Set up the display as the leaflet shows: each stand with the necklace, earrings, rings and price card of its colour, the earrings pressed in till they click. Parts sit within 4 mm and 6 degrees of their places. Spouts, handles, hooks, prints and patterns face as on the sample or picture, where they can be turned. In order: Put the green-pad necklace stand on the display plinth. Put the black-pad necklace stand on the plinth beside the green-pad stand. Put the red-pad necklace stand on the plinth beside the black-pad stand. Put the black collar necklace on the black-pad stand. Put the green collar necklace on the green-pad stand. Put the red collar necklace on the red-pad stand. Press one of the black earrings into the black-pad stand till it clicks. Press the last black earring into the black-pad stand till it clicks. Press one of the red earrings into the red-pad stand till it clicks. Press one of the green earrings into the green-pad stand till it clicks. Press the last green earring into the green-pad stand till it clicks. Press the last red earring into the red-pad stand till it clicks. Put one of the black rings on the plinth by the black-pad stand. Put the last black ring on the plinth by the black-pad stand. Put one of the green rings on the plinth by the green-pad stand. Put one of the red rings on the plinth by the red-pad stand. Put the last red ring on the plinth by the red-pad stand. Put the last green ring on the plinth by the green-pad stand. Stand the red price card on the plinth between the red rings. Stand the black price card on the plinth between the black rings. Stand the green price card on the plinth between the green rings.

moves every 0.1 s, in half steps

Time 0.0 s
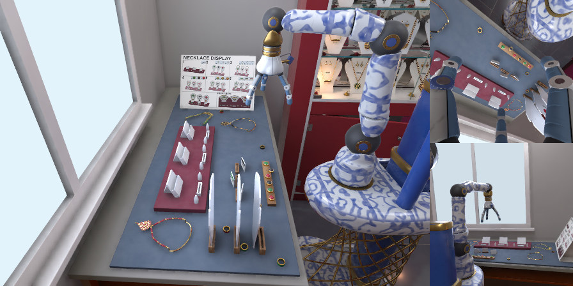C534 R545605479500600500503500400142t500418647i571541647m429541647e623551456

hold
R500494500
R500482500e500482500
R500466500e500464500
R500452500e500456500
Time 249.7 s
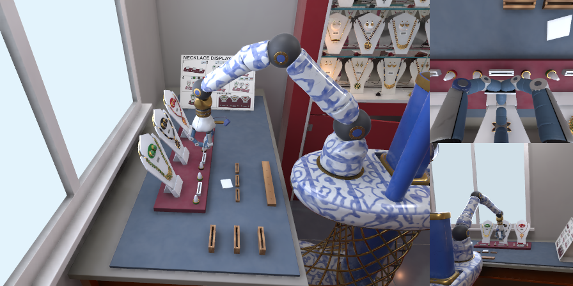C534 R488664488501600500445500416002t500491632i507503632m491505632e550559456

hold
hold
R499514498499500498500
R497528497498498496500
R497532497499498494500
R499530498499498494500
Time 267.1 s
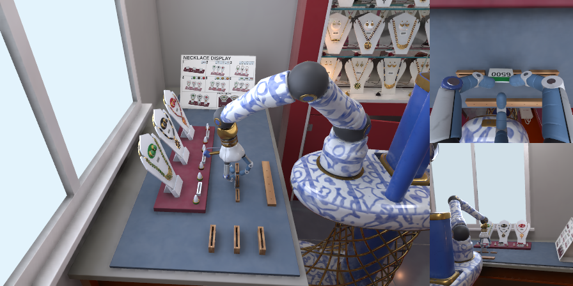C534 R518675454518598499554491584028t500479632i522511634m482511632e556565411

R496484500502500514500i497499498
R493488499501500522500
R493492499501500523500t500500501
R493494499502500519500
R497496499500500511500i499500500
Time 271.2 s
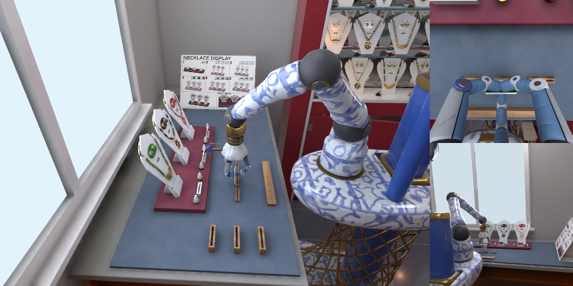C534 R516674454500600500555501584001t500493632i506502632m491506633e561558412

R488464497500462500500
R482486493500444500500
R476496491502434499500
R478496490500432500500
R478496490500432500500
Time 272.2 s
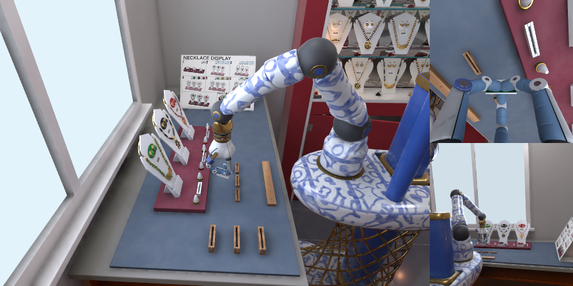C534 R504668449500600500441500581001t500493632i506502632m491506633e561554420

R476496491500432500500
R478496490500432500500
R476494491501432502500
R476494491501432502500
R476496491500434500500
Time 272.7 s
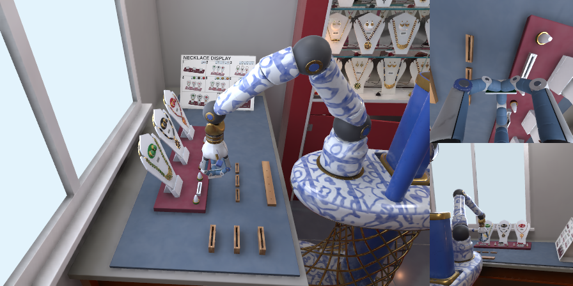C534 R497666446500600500404500529001t500493632i506502632m491506633e559554425

R476496491500434500500
R478496490500432500500
R478494490498432501500e490506511
R476494491498432501500
R476496491500432500500
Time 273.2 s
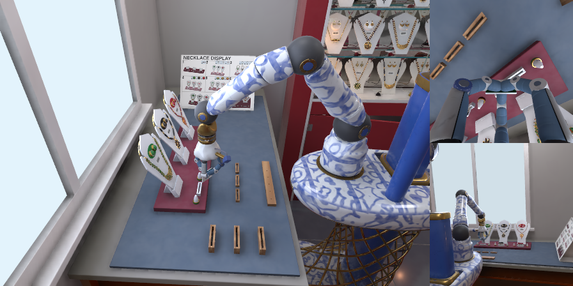C534 R491665443500600500406500466001t500493632i506502632m491506633e557555429

R478496490500432500500
R478496490500434500500
R479496492500440500500
R482496493500446500500
R489498494500460500500
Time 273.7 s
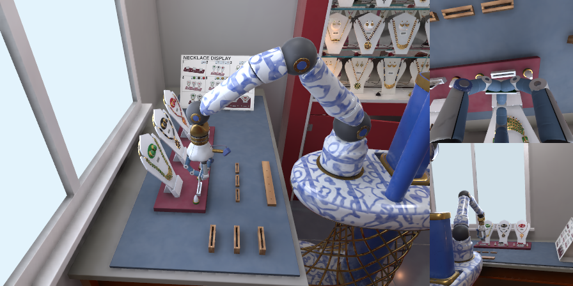C534 R486664441500600500438500421001t500493632i506502632m491506633e554556433

R492498497500472500500
hold
hold
R499500498
hold
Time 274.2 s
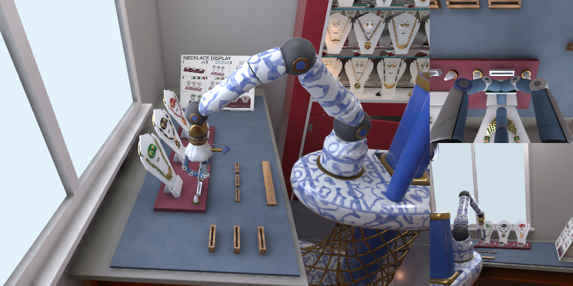C534 R485664440500600500445500416001t500493632i506502632m491506633e553557434

R500502500
R500512500499500498500
R497526499498500496500
R497530497499500494500
R499530498500502496500
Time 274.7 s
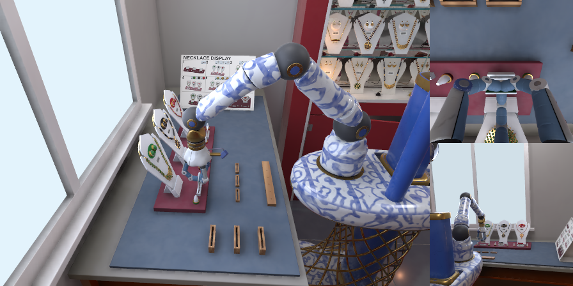C534 R485670440504600500445502416001t500493632i506502632m491506633e550560434

R499524498
R500520500
R500510500
hold
hold
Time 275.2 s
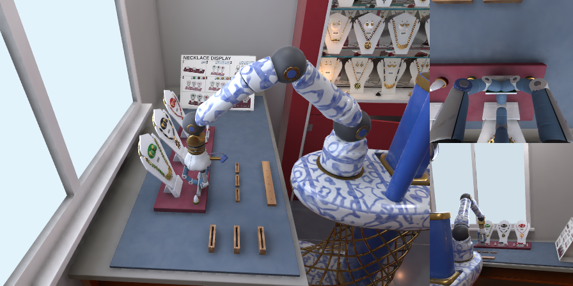C534 R485673440504600500445502417001t500493632i506502632m491506633e548562434

R500506500
R500512500
R500510500
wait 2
Rt500506496i492496494m509494494
R500498500t500502499i497499498m503498498
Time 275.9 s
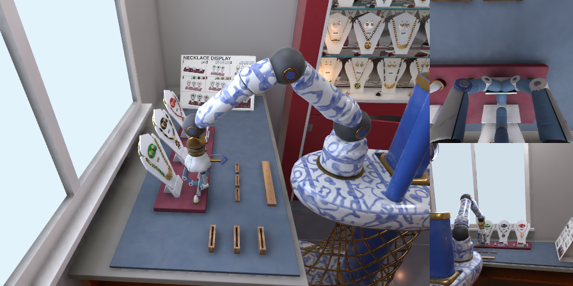C534 R485675440504600500445502417001t500493632i506502632m491506633e547563434

Rt500499500i501500500m499500500
Rt500499500i501501500m499501500
Rt500498500i502501500m498501500
Rt500498499
Rt500494500i505503500m495503500
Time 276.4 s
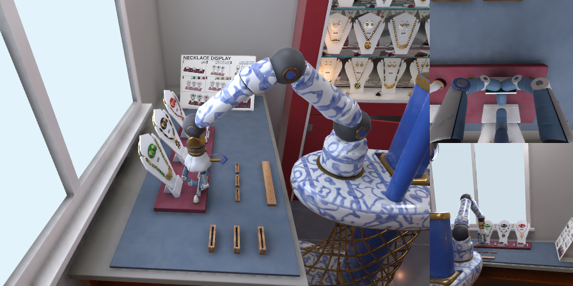C534 R485675440504600500445502417007t500489632i509504632m488507633e547563434

R500494500t500497500i503502500m498501500
R500478500t500493500i507505500m494503500
R503460503t500489500i510507500m491505499
R517448514t500484500i514509500m487508500
R534446529t500484503i516509505m485509507e539460509
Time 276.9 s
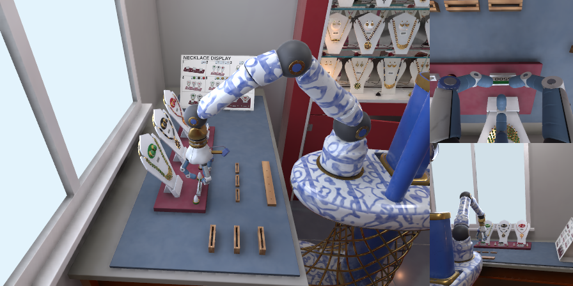C534 R487666442503600500445502417038t500473633i522513633m476514633e551558435

R556458548t500487506i513508507m488507509e547454517
R570474561500500500500t500493505m494503505e551452526
R577484567e550456530
R580486568500500500500e552460530
R580484568501500502500
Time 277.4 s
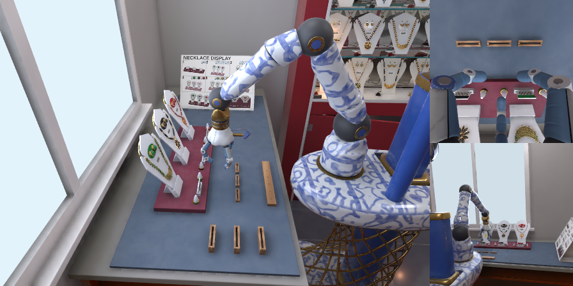C534 R504660457502600499445501417059t500464639i532519639m467519640e565546441

R577484567
R577484567500500500500
R575484566500500500500t500499501
R574484564
R567486558502500499500
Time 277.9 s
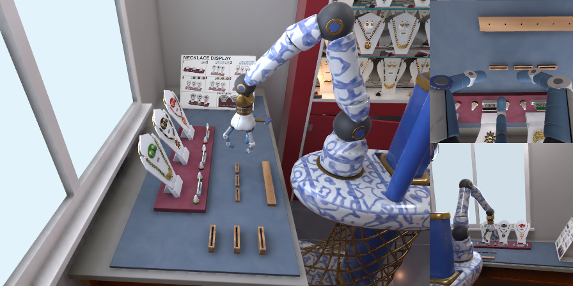C534 R526655476500600499445499417059t500463640i532519639m467519640e580538449

R550490544
R533494529500500500500
R515496513
R504498505
R500500500
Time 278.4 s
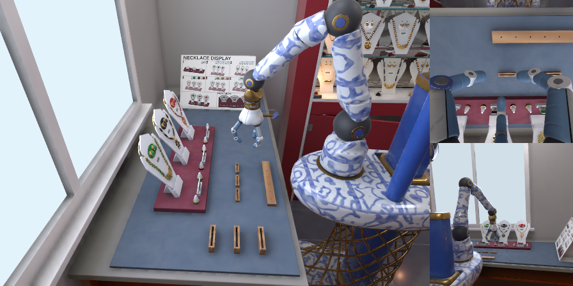C534 R532654482500600499445499417059t500462640i532519639m467519640e585536452

hold
hold
hold
hold
hold
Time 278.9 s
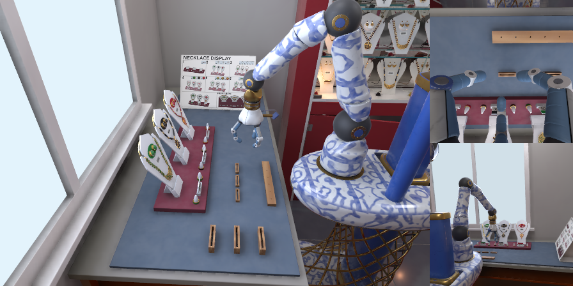C534 R532654482500600500445500417059t500462640i532519639m467519640e585536452

hold
hold
hold
hold
hold
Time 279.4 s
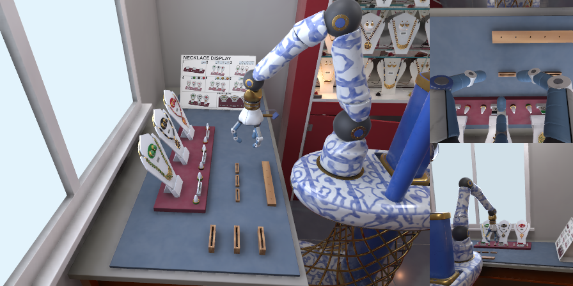C534 R532654482500600500445500417059t500462640i532519639m467519640e585536452

done
